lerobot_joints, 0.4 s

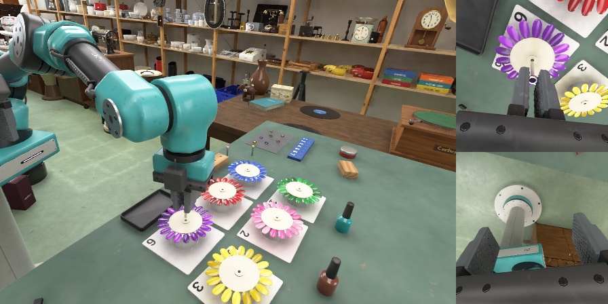R joints -12 15 117 -24 55 28, 504 -254 223, 0 0 -100, 0 -100 0, 94. L joints -31 76 37 -18 79 -58, 768 -135 92, 0 1 -100, 100 -7 -1, 11. Camera 890 -495 401, -12 88 -47, 98 17 7
{"right_j1.pos": -12.5, "right_j2.pos": 15.0, "right_j3.pos": 117.5, "right_j4.pos": -24.3, "right_j5.pos": 54.6, "right_j6.pos": 27.9, "right_grip.pos": 100, "left_j1.pos": -30.6, "left_j2.pos": 76.2, "left_j3.pos": 36.7, "left_j4.pos": -18.0, "left_j5.pos": 78.8, "left_j6.pos": -58.2, "left_grip.pos": 11}

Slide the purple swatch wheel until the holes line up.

{"right_j1.pos": -12.5, "right_j2.pos": 15.0, "right_j3.pos": 117.5, "right_j4.pos": -24.2, "right_j5.pos": 54.6, "right_j6.pos": 27.9, "right_grip.pos": 100, "left_j1.pos": -30.4, "left_j2.pos": 76.6, "left_j3.pos": 37.0, "left_j4.pos": -18.1, "left_j5.pos": 78.1, "left_j6.pos": -58.1, "left_grip.pos": 0}
